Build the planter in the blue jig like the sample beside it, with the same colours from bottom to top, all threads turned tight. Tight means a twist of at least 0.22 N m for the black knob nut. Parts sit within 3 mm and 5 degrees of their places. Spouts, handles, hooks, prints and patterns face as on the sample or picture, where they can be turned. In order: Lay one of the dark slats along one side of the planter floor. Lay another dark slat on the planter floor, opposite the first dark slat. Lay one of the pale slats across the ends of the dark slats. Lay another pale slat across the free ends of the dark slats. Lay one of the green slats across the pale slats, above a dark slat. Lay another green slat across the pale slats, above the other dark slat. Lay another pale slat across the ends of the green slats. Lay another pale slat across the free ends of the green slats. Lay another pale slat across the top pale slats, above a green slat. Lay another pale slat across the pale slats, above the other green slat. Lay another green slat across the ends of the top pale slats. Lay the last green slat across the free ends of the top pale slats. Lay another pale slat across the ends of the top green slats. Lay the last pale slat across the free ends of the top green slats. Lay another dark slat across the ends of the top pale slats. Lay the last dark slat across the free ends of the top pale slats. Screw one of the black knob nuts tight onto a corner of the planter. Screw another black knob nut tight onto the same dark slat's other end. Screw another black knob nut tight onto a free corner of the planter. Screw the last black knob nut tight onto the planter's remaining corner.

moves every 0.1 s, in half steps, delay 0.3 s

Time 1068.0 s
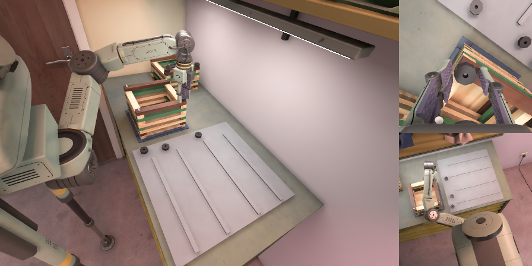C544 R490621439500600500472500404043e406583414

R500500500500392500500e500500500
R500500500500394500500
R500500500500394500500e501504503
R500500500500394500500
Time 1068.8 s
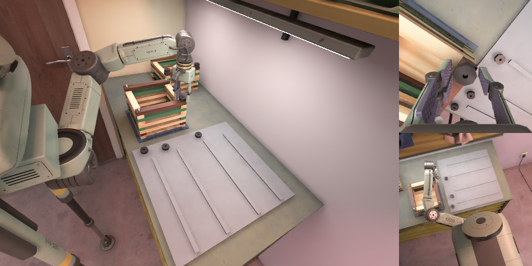C544 R490621439500600500594500467043e406583414

hold
hold
R500500500500522500500
R500500500500546500500
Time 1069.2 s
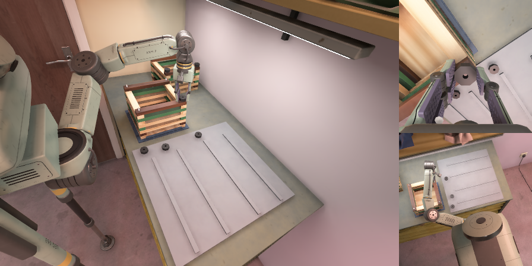C544 R491621439500600500599500487033e406583414

R500500500500570500500
R500500500500586500500e505522511
R500500500500592500500
R500500500500596500500e506522509
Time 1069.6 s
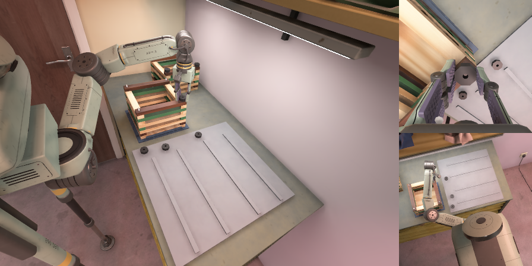C544 R490621439500600500590500457032e407587416

R500500500500596500500
R500500500500596500500e506520509
R500500500500596500500e502500501
R500500500500594500500e498490496
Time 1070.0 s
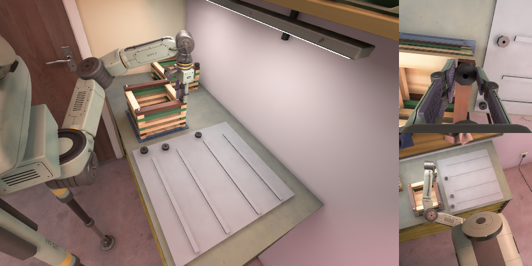C544 R490621439500600500542500409032e408592418

R500500500500594500500
R500500500500596500500e502508504
R500500500500594500500e499490497
R500500500500594500500
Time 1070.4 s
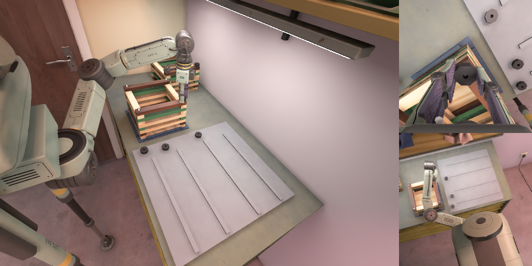C544 R490621439500600500472500404032e408593418

R500500500500592500500e507510504
R499500497500588500500e501496498
R498500499500582500500e496486495
R498500499500580500500
